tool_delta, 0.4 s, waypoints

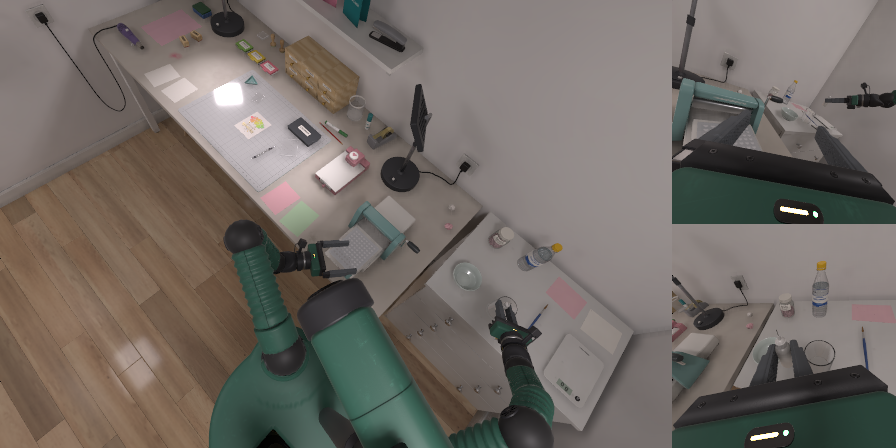R 698 1075 232, 32 53 79, 93 0 -38, 23. L 178 1119 404, 99 7 15, 16 -26 -95, 110. Base. Camera 1290, 10 90 43, 99 -12 0

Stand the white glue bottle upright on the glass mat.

R501498500500500500493 L500498499500500500500 B498584550
